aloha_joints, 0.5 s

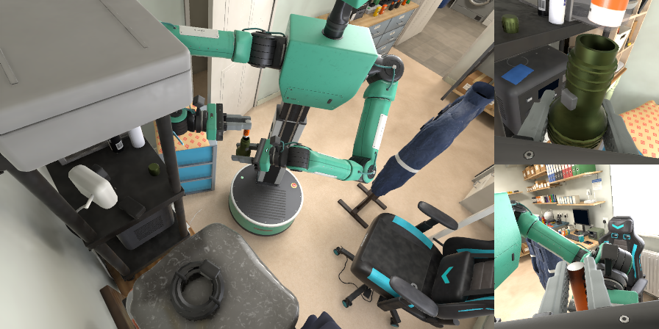R joints 115 76 -119 108 6 70 -98, 475 -266 1447, -18 98 0, 98 18 2, 17. L joints 49 -1 -57 95 -99 53 -34, 474 -279 1298, -16 -94 -28, -98 18 -2, 48. Torso joints 891. Camera 1043 -282 2021, -58 5 -81, -10 99 13
[0.857, -0.010, -0.989, 1.650, -1.724, 0.920, -0.594, 0.44, 2.009, 1.325, -2.084, 1.878, 0.109, 1.227, -1.709, 0.16, 0.891]

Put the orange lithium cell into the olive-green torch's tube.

[0.857, -0.010, -0.990, 1.651, -1.724, 0.920, -0.593, 0.35, 1.967, 1.320, -2.086, 1.880, 0.101, 1.220, -1.756, 0.00, 0.891]
